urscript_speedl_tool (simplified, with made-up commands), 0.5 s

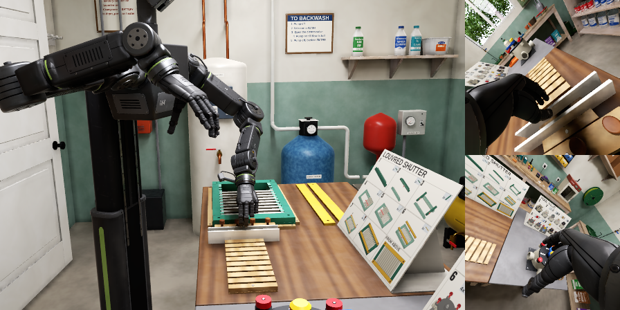R -84 126 817, 0 100 0, 94 0 -33, 81, tips 13 -10 103, 18 89 104, 3 90 105, -11 90 102, -24 88 86. L 24 472 1173, 0 99 -12, -6 12 99, 15, tips 13 -26 105, 20 -53 105, 5 -54 106, -9 -34 56, -18 -33 50. Base. Camera 539, 0 21 98, 100 2 0

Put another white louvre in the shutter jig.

right: speedl(in_tool([0.000, 0.000, 0.000, 0.00, 0.00, 0.00]), a=5)
right: rq_move(0)
right: set_thumb([0.000, 0.000, 0.000])
right: set_index([0.000, 0.000, 0.000])
right: set_middle([0.000, 0.000, 0.000])
right: set_ring([0.000, 0.000, 0.000])
right: set_little([0.000, 0.000, 0.000])
left: speedl(in_tool([0.001, 0.000, 0.020, 0.00, 0.00, 0.00]), a=5)
left: rq_move(207)
left: set_thumb([0.000, 0.000, 0.000])
left: set_index([0.000, 0.000, 0.000])
left: set_middle([0.000, 0.000, 0.000])
left: set_ring([0.000, 0.000, 0.000])
left: set_little([0.000, 0.000, 0.000])
set_base([0.000, 0.000, 0.000])
